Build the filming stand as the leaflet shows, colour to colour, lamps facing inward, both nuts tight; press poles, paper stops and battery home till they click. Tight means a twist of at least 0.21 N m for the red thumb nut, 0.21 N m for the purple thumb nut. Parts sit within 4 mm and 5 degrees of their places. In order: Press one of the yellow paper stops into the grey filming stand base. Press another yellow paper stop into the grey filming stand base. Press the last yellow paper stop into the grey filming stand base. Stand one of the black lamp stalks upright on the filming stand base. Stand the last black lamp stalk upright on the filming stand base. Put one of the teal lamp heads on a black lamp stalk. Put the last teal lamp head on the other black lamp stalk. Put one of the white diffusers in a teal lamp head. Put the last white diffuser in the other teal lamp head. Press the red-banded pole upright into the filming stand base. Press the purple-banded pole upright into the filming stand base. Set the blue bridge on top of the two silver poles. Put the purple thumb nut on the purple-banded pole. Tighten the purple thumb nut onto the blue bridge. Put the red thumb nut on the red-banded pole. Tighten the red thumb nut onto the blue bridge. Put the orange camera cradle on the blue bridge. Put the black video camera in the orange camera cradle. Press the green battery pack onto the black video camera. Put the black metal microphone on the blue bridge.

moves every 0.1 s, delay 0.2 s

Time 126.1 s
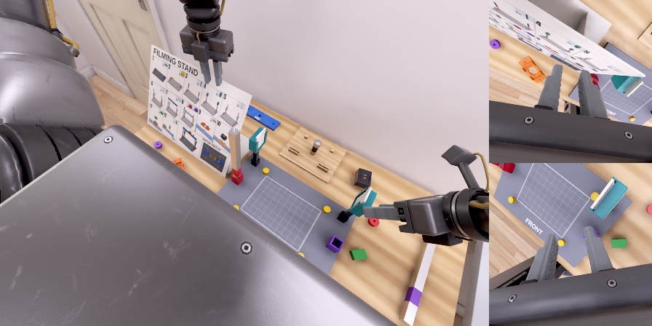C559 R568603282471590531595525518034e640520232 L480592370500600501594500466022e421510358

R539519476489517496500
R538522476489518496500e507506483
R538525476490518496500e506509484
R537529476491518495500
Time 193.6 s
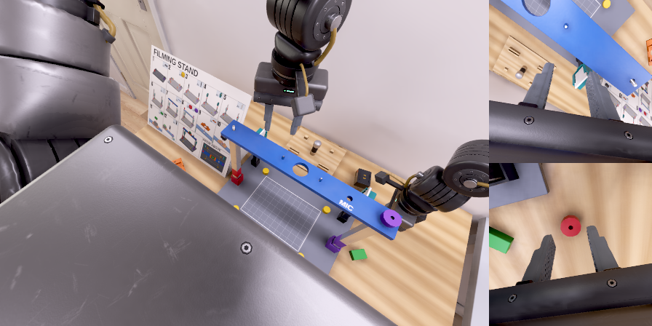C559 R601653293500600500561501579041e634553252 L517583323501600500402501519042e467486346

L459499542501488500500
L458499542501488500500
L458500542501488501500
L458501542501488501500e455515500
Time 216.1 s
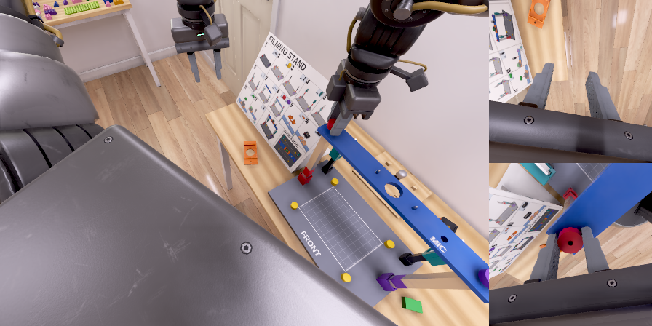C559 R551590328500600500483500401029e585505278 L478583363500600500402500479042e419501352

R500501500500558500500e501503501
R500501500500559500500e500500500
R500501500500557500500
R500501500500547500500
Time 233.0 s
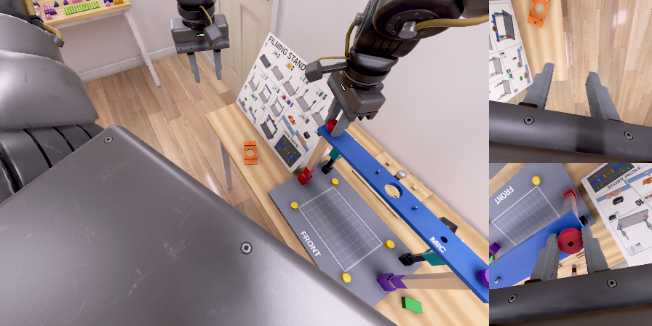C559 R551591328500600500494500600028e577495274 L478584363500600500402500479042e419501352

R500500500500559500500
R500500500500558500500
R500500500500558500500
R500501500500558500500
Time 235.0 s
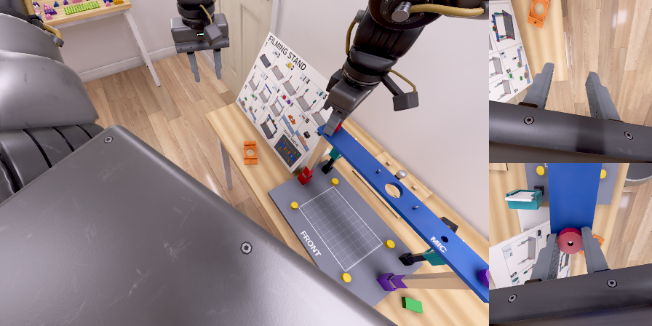C559 R551591328500600500417500444027e585506278 L478584363500600500402500479042e419501352

R500500500500481500500e500500500
hold
hold
hold
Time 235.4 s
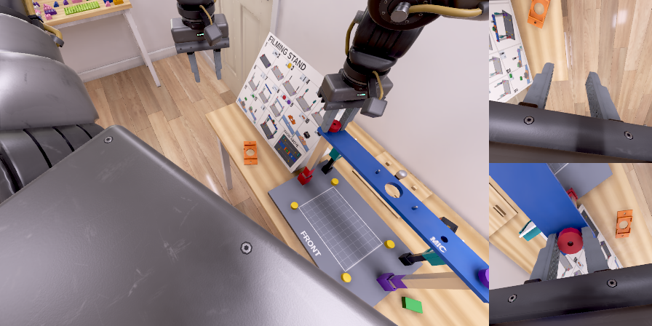C559 R551591328500600500408500462027e585506278 L478584363500600500402500479042e419501352

hold
R500500500500500500490
R500500499500501500500
R500500499500505500500
R500500500500509500500
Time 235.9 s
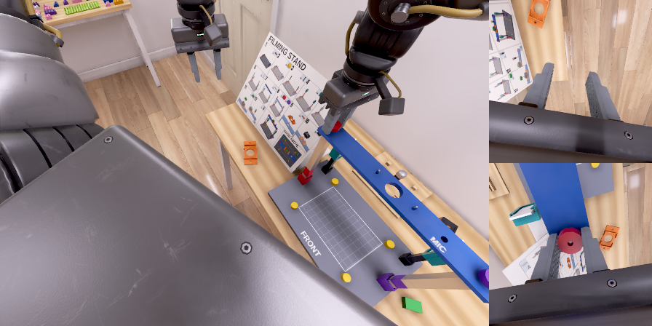C559 R551591328500600500411500455027e585506278 L478584363500600500402500479042e419501352

R500500500500511500500
R500500500500510500500e499498499
R500500500500508500500
R500500499500506500500
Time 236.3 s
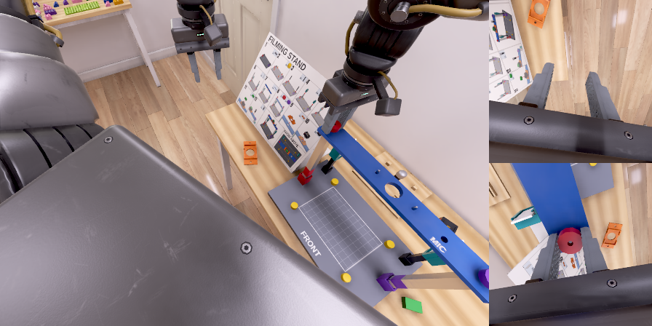C559 R551591328500600500407500463027e585507279 L478584363500600500402500479042e419501352

R500500499500505500500
R500500500500505500500e499497499
R500500500500505500500
R500500499500504500500
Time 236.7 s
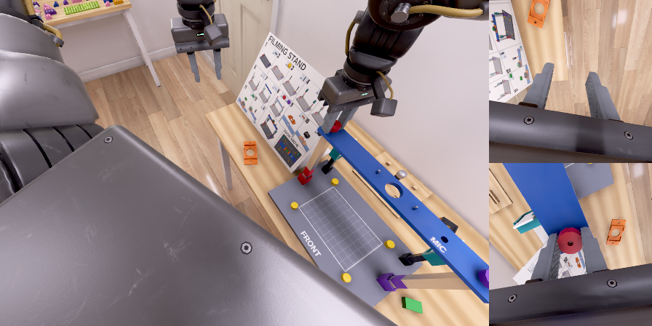C559 R551591328500600500405500470027e585506278 L478584363500600500402500479042e419501352

R500500500500505500500 L500500500
R500500500500505500500
R500500499500505500500
R500500499500505500500
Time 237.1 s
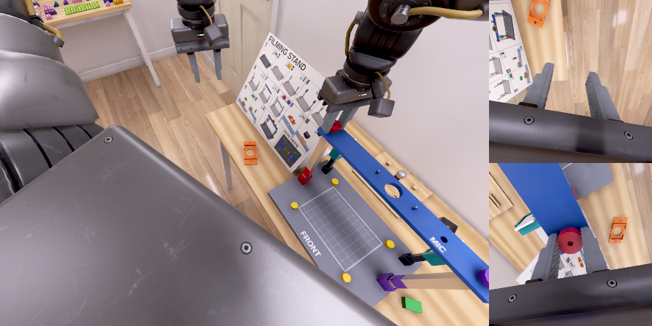C559 R551592328500600500403500474027e585506278 L478584363500600500402500479042e419501352

R500500500500505500500
R500500500500505500500
R500500499500505500500
R500500499500504500500
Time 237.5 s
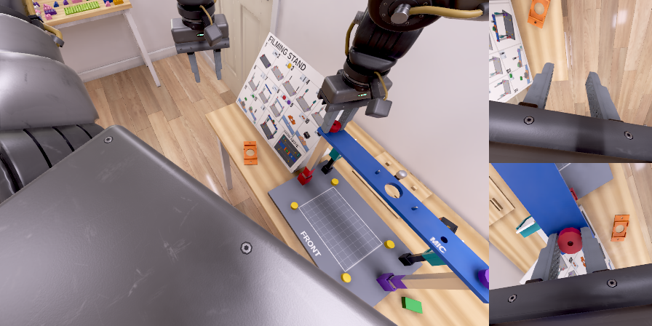C559 R551592328500600500402500479027e585506278 L478584363500600500402500479042e419501352

R500500500500499500500
hold
hold
hold
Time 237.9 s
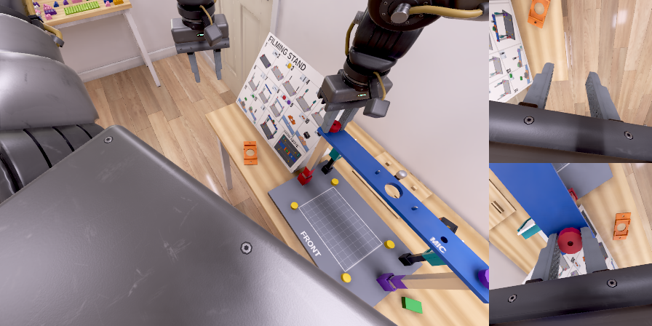C559 R551592328500600500402500482027e585506278 L478584363500600500402500479042e419501352

hold
R500500500500499500515 L507499498500501500522
R500498500 L516499495
R500492500 L527504491500502500500
R501485499 L535512489500502500500
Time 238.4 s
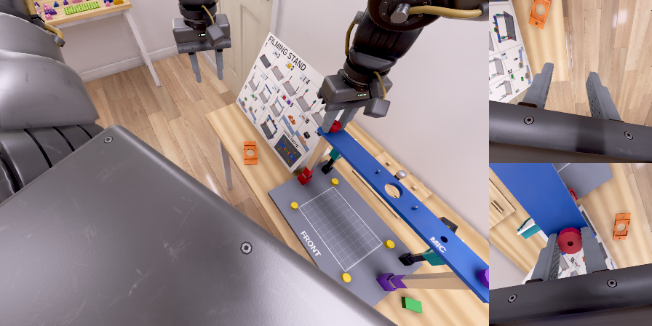C559 R551592328500600500402500482028e585506279 L480583362500600500402500480050e420501352

R506483493500501500500 L538526488500503500500
R514485485500504500500e513483484 L537538489500503500500
R523490474500507500500e525481477 L531548490500504499500e539528522
R531493464500509500500e537485472 L525553492500504499500e533535522
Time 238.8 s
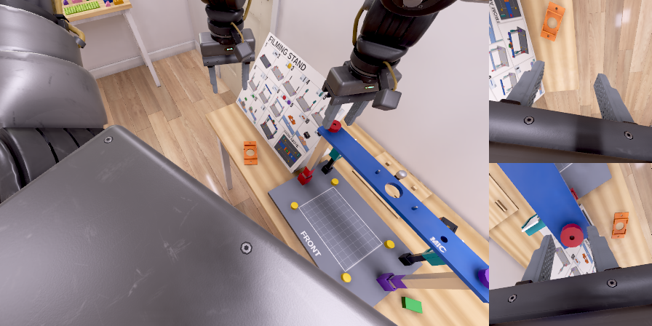C559 R553585326500600500401500483042e587502275 L495593358499600500401499483064e438502358

R536496458500510500500e546492468 L518556494500504499500
R538497455500510500500e547496465 L514558495500504499500
R539498454499511500500e545497462 L510559497500504499500
R539498454499511500500e542499460 L507559498500503500500
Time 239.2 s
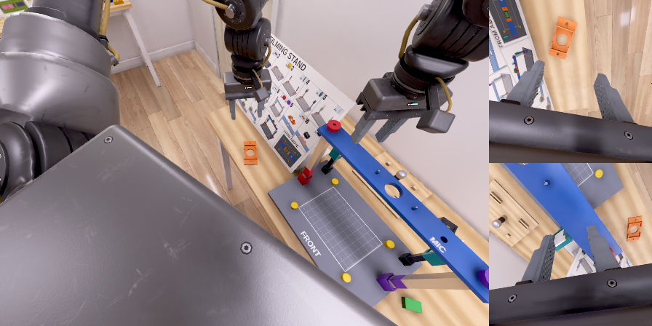C559 R567584310500600500400500497042e604497262 L503615355500600499401500489064e451516366

R539499454499511500500e540500457 L504559499500503500500e514552512
R539499454499511500500e538501454 L503557498501504499500
R539499454499511500500e534500452 L501551499501503499500
R538499454500511500500e526494447 L500541500500503500500
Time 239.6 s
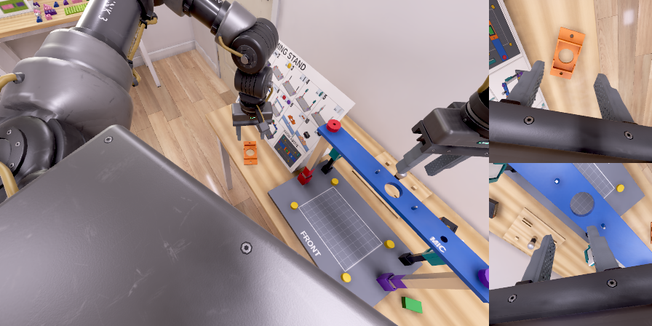C559 R581583294500600500401500510042e617497249 L506636354499600499400499493064e457530369

R539500454500511500500e523495445 L500529500500502500500
R539500454499511500500e522502444 L500519499
R539500454499511500500e521507444 L500509500
R539500454499511500500e514503442
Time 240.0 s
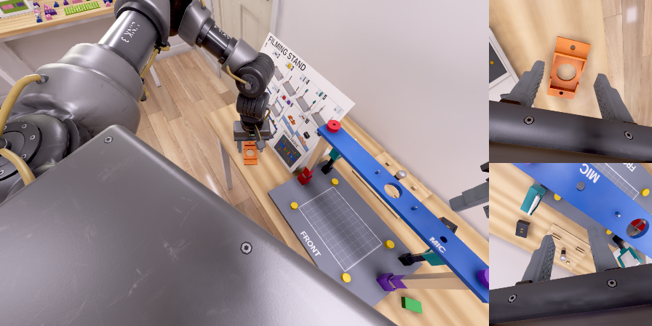C559 R596583275500600500403500525042e629496228 L506652354500600499400500497064e461544371

R539500455500511500500e510504441
R537500456500511499500
R533500461499510499500
R528501468499508500500
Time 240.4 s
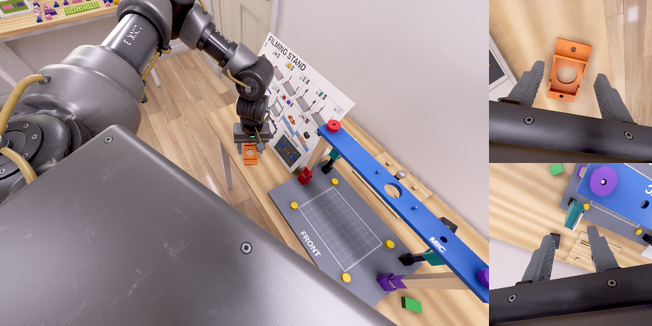C559 R614583254500600500409500542042e637500198 L506653354500600499400500497064e461546371

R520501478499505500500e502509474
R513501486500503499500e498502484
hold
R501500498
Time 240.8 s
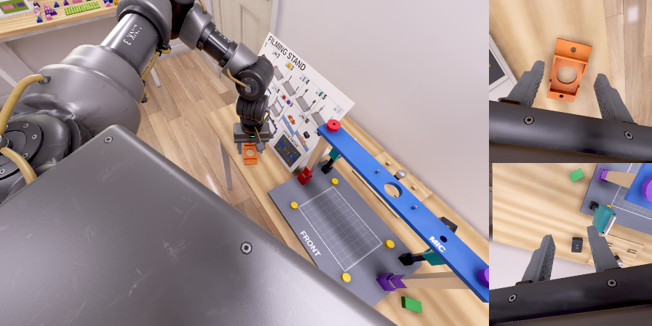C559 R622584245499600500413499549042e638504187 L506653354500600500400500497064e461546371

hold
hold
hold
hold
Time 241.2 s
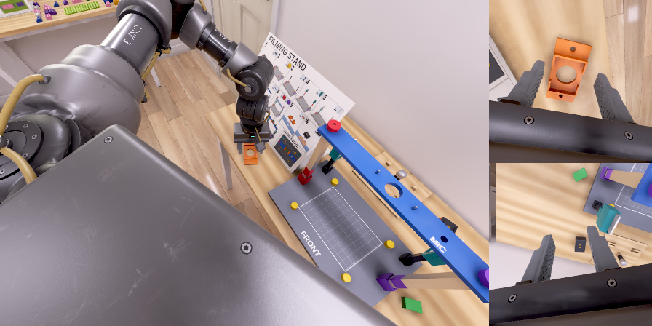C559 R623584243500600500413500550042e638504184 L506653354500600500400500497064e461546371

R500499500
hold
R500499500
R500499500
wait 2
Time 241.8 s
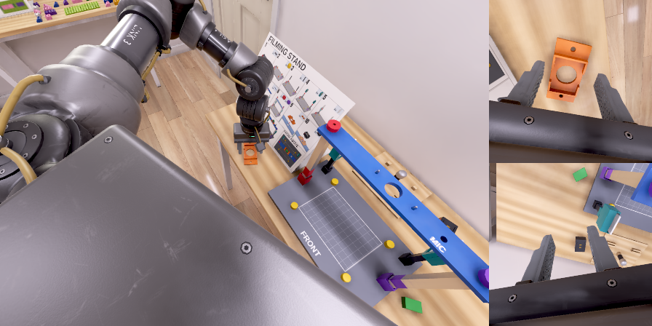C559 R623583243500600500413500550042e638504185 L506653354500600500400500497064e461546371

L500506500
L500513501500501500500
L500519501
L500521501
L500518500
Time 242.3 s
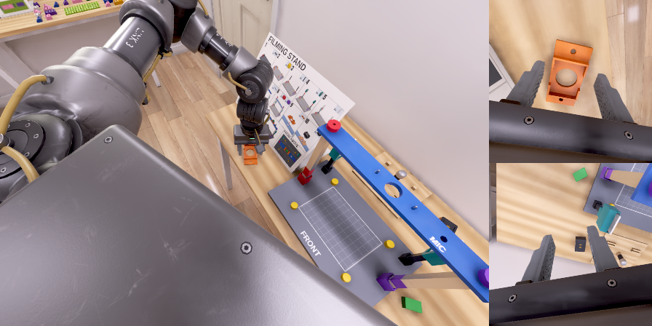C559 R623583244500600500413500550042e638504185 L506656354500600499400500498064e462547371

R500500500 L500513500501500499460
L500506500501500499460
L500501500500500500460
L500499500500500500460
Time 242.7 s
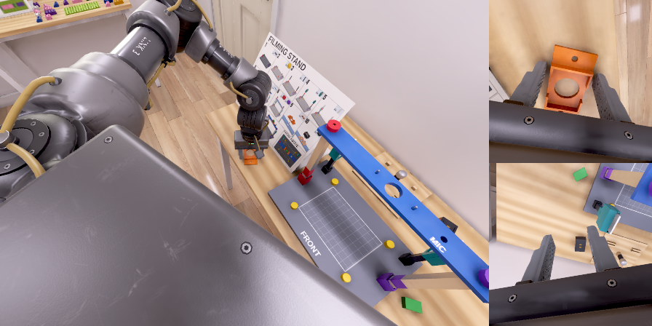C559 R623583244500600500413500550042e638504185 L506663355500600500400500498052e463553371

L500499500500500500490
L500500500500500500490
L500500500500500500490
hold
hold
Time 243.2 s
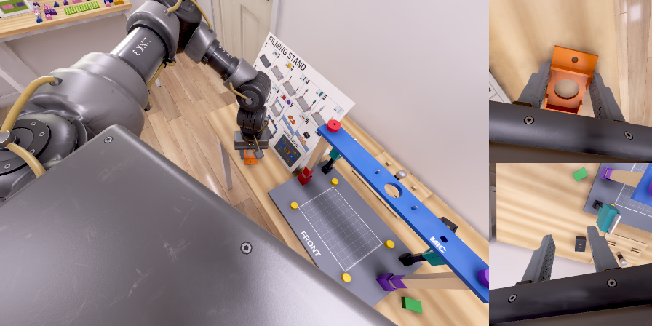C559 R623583244500600500413500550042e638504185 L506663355500600500400500498049e463553371

hold
L500493500
L500484499
L500473497500498500500
L499464494500497500500
L500455488500496500500
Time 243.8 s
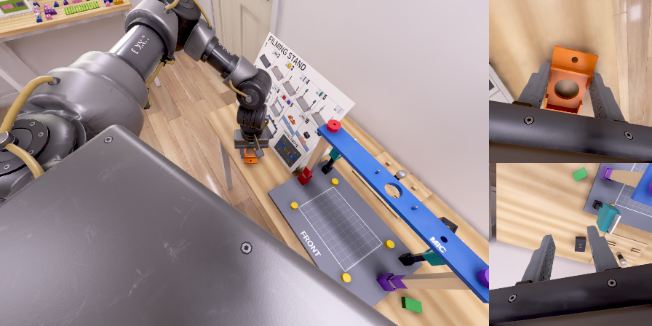C559 R623583244500600500413500550042e638504185 L506660354500600500400500498049e462551371

L503450483500495500500
L505449477500494501500
L508450473499494501500e512461493
L511452470499495501500e518461490
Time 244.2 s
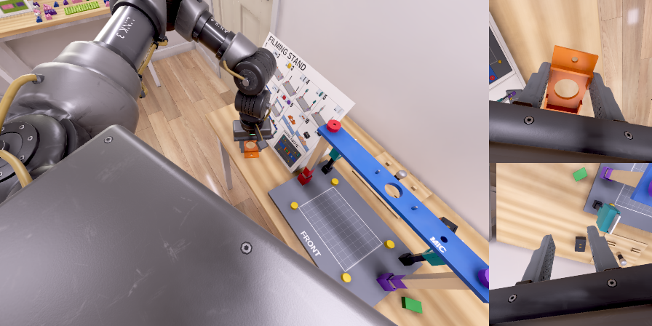C559 R623583244500600500413500550042e638504185 L506643350501600500400501492049e460540371

L514455468499495500500e520462488
L517457465500495500500
L519459465500494500500
L523460465500494501500
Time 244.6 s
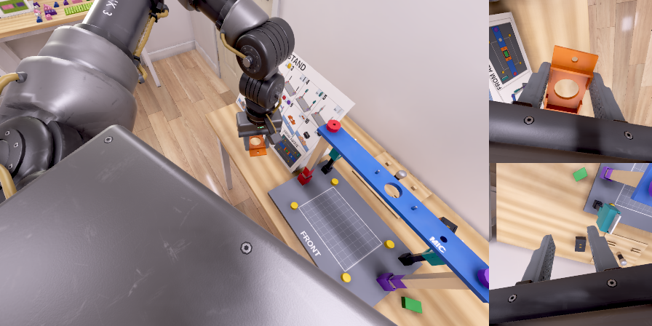C559 R623583244500600500413500550042e638504185 L511624339500600500401500484049e466524367

L526463465499494500500
L529464465499495500500
L532466467499495500500e529470473
L535467468500494500500
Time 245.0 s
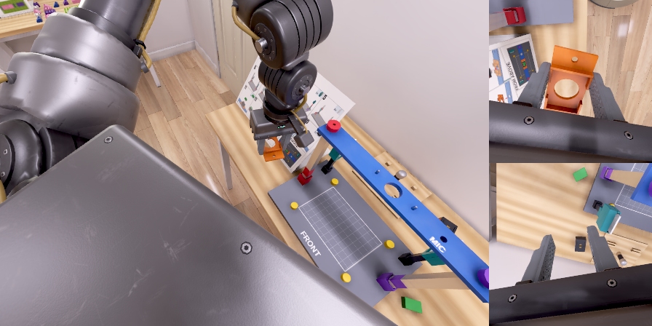C559 R623584244500600500413500550042e638504185 L521606323500600500403500475049e480508357

L537469470500494500500
L540470471500495500500
L542471473500495500500
L543472474500495499500
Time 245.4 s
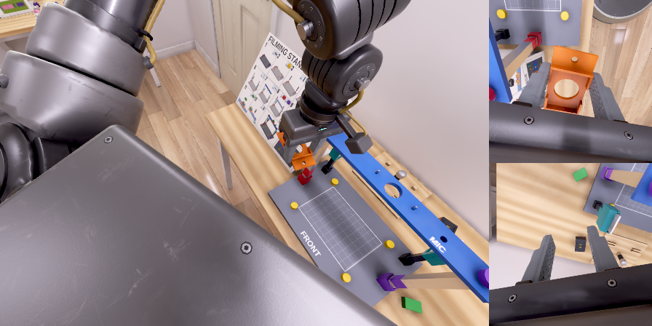C559 R623583244500600500413500550042e638504185 L533594311500600500405500469049e490499348

L544474474499494499500
L546477474500494499500
L546481474500495500500e530491460
L545488474500495500500
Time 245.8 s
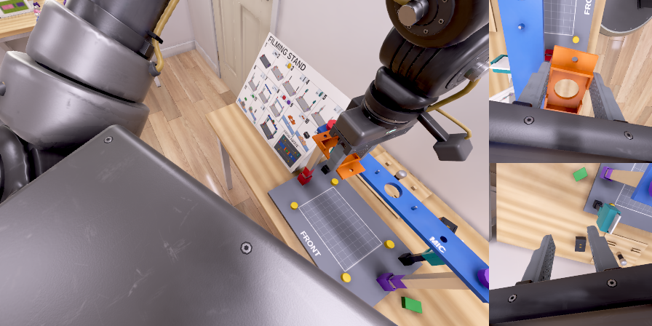C559 R623583244500600500413500550042e638504185 L550582300500600500408500461049e502493335

L542496475500495499500
L533509480500495499500
L522518486500496499500
L512520493
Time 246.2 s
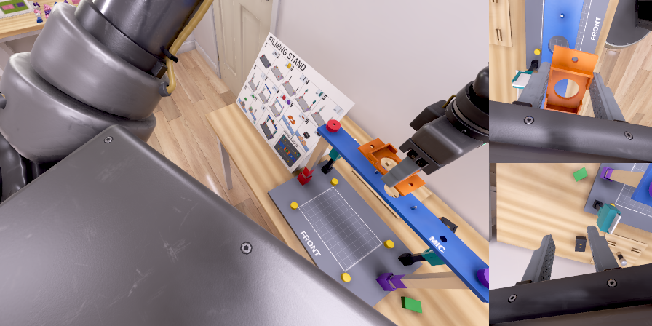C559 R623584244500600500413500550042e638504185 L570577288500600500411500454049e517493316

L505515498500499500500
L501508500500499500500
L500503499
hold
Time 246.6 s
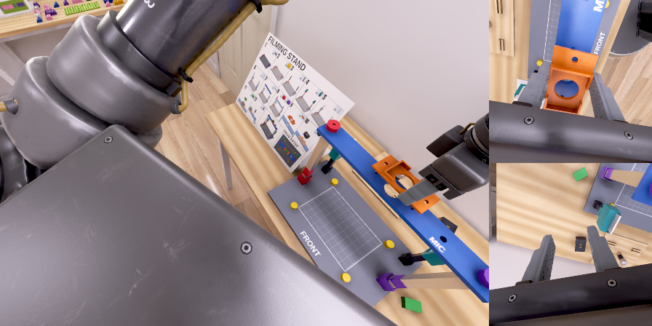C559 R623583244500600500413500550042e638504185 L575584285500600500413500451049e521498314

hold
hold
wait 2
L499500501
hold
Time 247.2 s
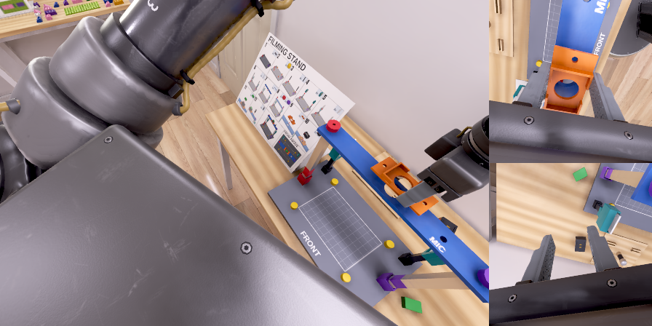C559 R623583244500600500413500550042e638504185 L575585285500600500413500451049e521498314

hold
hold
L499501500
L500503500
L500505500
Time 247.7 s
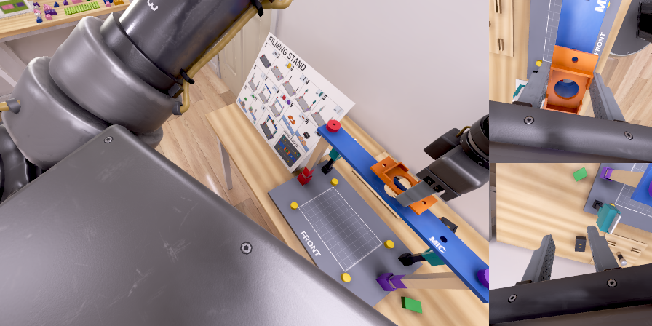C559 R623583244500600500413500550042e638504185 L575585286500600500413500451049e521498315

L500506500
L500506500501499499500
L500506500
L500506499500500500500
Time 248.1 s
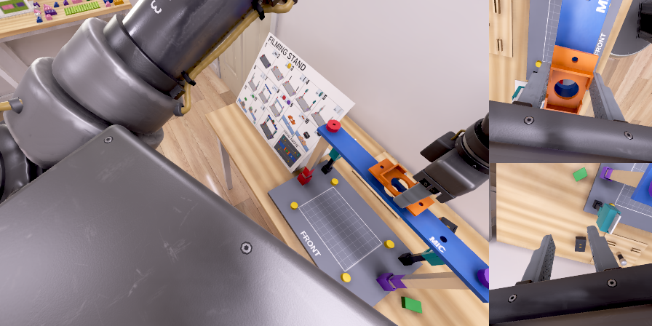C559 R623584244500600500413500550042e638504185 L575587286500600500413500451049e522499315

L500506500
L500506500
L499506500
L499505500
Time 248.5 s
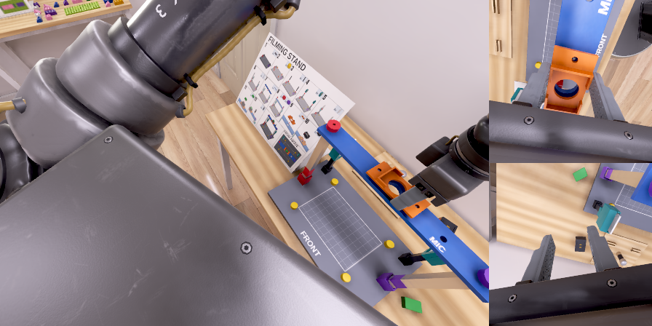C559 R623583244500600500413500550042e638504185 L575589286500600500413500450049e523500315

L500504500
hold
L500502500
hold
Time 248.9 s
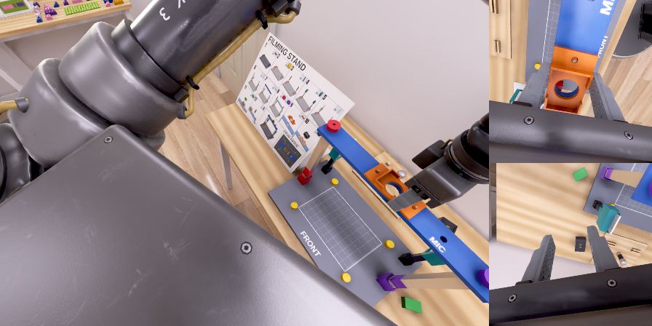C559 R623583244500600500413500550042e638504185 L575591286500600500413500450049e524502316

hold
R503504506500501500514 L499501500500500500515
R507509512500502500500 L499498500
R512518519499503500500 L500491501
R515525525500504500500 L499484502
R518532531500505500500 L493483507500498500500
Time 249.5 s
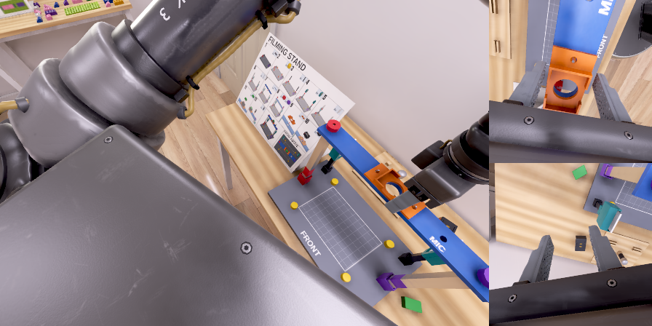C559 R625586247500600500414500551056e639505190 L575591285500600500413500450064e523501316

R520536535501506500500 L485486513500496500500
R522539537500506500500e506516539 L473490523500493500500
R522540537500506499500e507523539 L464494531500491500500
R521541536501506499500e507530536 L457496537500490500500
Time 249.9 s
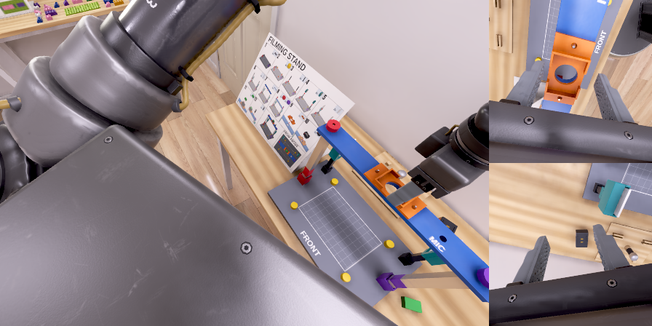C559 R633599259499600499418500557056e642511205 L571585289501600500415501447064e517497321

R520543535501506499500e506534536 L454497539500489500500
R520545532501506500500e505539533 L454498539500488500500
R518545531501505500500e503538531 L455498538500489501500
R517548528501506499500 L454499539500489501500
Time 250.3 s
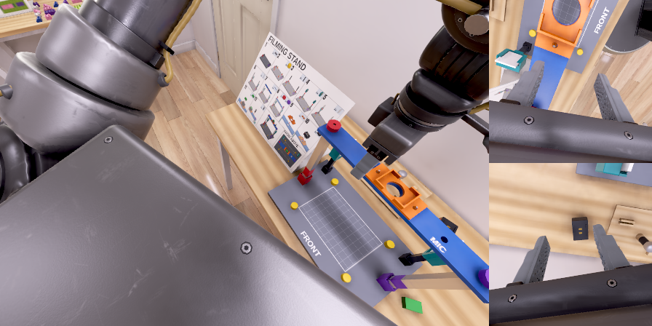C559 R641616273500600499423500564056e645524219 L554583304501600501424501435064e500495337

R515548525501506499500e499540526 L454499539500489501500
R511545518501505499500 L453500539500488500500
R507538512501504500500 L454499538500488500500e446502522
R504527506 L454499538500489501500e445501517
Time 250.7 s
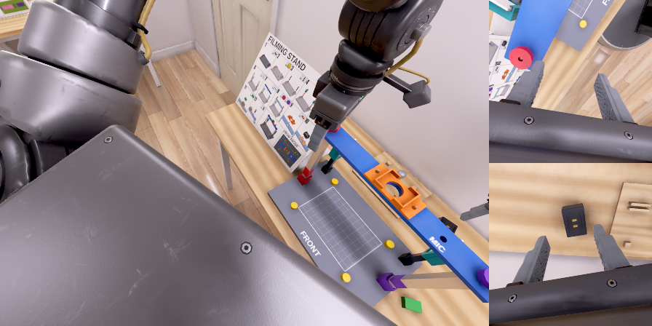C559 R647633283500600499428500569056e644536229 L538583318501600501434501425064e485496347

R501518502500502500500 L454499538500489501500e445496509
R500508501 L454500538500489501500e445498506
L454499538500489500500e445503506
L454500539500489500500e447508505
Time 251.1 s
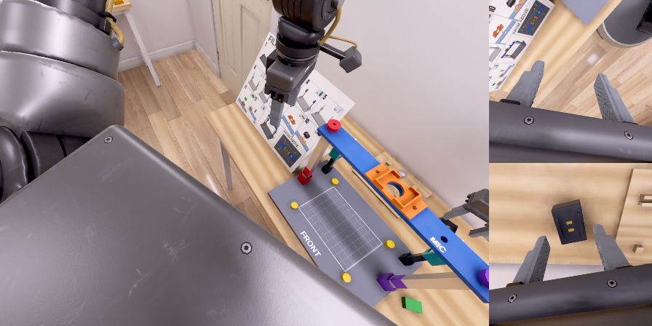C559 R649645286499600500431500572056e644545233 L519582334501600500447501415064e463496355

L455500539500489500500e450503498
L455501539501488501500e453504495
L457500537501489501500e457508496
L461501532500490501500e463512498
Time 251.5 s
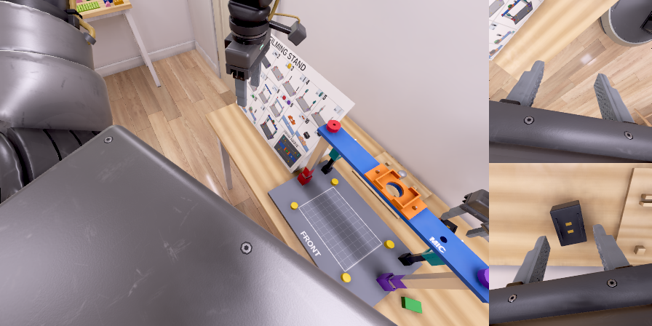C559 R649646286499600500431500573056e644546234 L499583351501600500462500407064e436498355

R500500500 L467501528500492500500
L477501520501494500500
L486500513501496501500
L494500506
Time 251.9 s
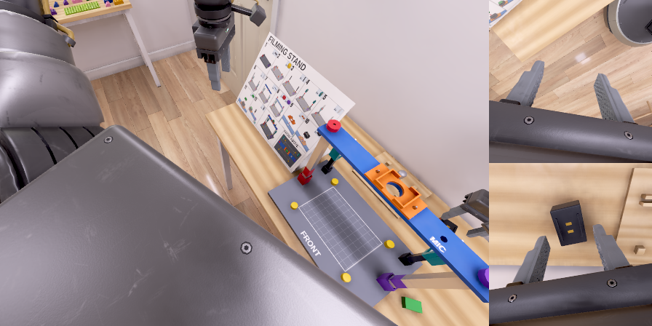C559 R649646286499600500431500573056e644546234 L484583364501600500475500403064e422503355

hold
hold
hold
hold
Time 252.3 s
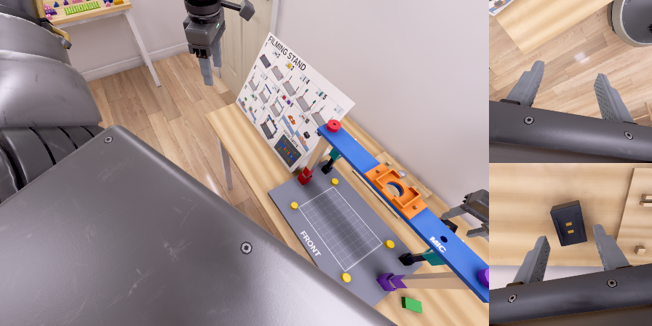C559 R649646286499600500431500573056e644546234 L481583366500600500477500403064e421504355

R500504500
R500509500
R500515499
R500518500501499499500
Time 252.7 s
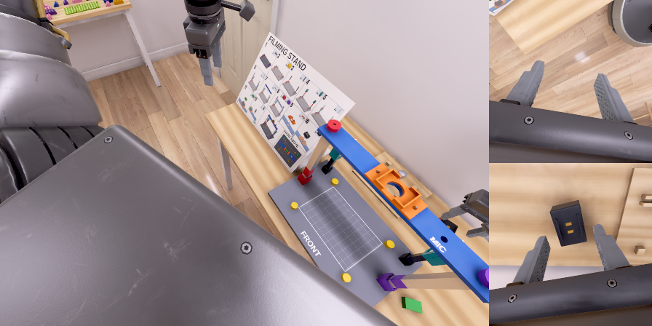C559 R649647286499600500431500573056e644547234 L481583366500600500477500403064e422504355

R500519499
R500516500
R500512500
R500508500500500500460
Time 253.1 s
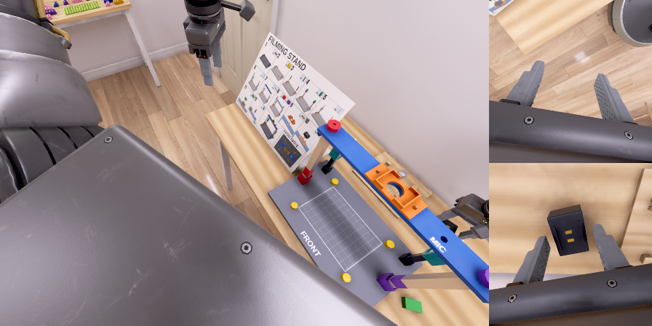C559 R649653286500600500430500572056e643551235 L481583366500600500477500403064e422504355

R500504500500500500460
R500500500500500500460
R500499500500500500460
R500499500500500500490
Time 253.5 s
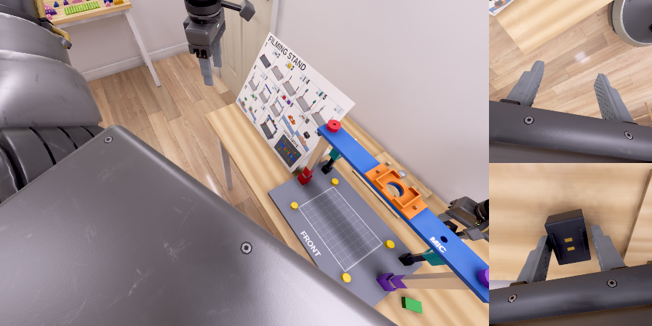C559 R649657286500600500430500572041e643553235 L481583366500600500477500403064e422504355

R500499500500500500490
R500499500500500500490
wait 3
R500493499500499500500
R500485500500496500500
R499476500500486500500
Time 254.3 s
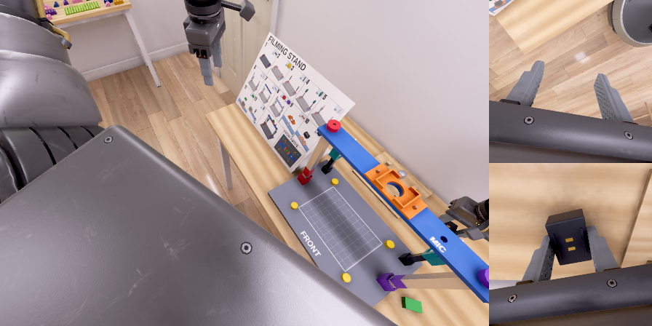C559 R649657286500600500430500572041e643553235 L481583366500600500477500403064e422504355

R498470500500475500500
R495464500500465500500e499468499
R493461500500460500500
R489459501499458500500e499470495
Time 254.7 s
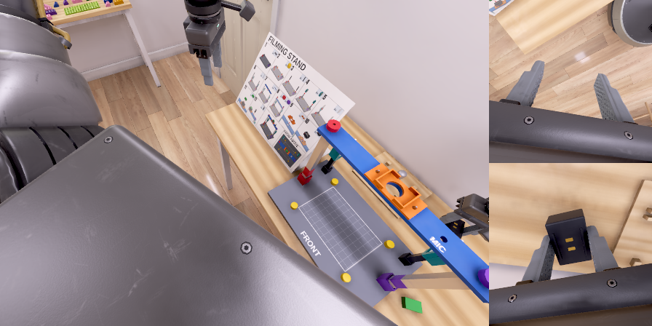C559 R649649286500600500418500558041e644547234 L481583366500600500477500403064e422504355

R487459501499457500500e499473493
R484460501500457500500
R483461500500457500500
R480462500499457500500
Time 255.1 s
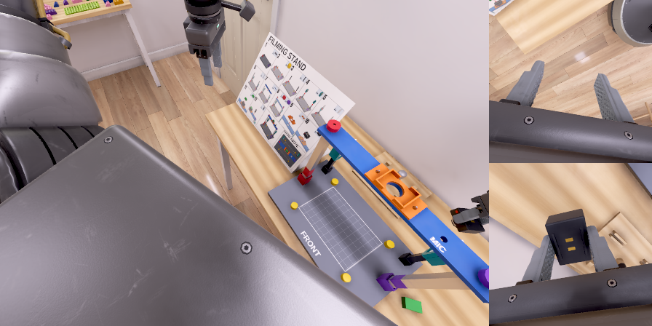C559 R644631287500600500400500496041e643532231 L481583366500600500477500403064e422504355

R478463501499457500500
R476464502500457500500e490469501
R474466502500457501500e489469500
R473467501500457501500
